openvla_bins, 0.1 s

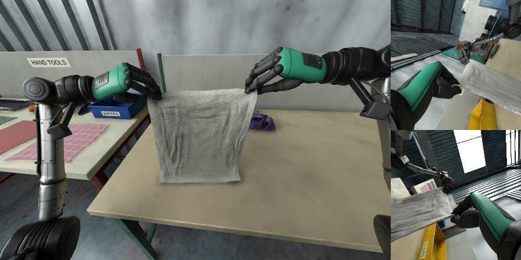R 143 -103 334, -58 21 79, -80 -33 -50, 0, tips 14 39 125, 19 51 126, 4 50 126, -13 47 122, -28 49 109. L -106 -88 351, 72 12 68, -66 42 62, 0, tips 13 -36 126, 17 -51 125, 4 -50 126, -13 -47 121, -28 -49 109. Base. Head 6 24. Camera 1253, -2 -82 -58

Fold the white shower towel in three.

127 128 125 130 126 127 0 128 128 128 128 128 128 128 128 128 128 128 128 128 128 128 126 129 124 130 130 127 0 128 128 128 128 128 128 128 128 128 128 128 128 128 128 128 128 128 128 128 128
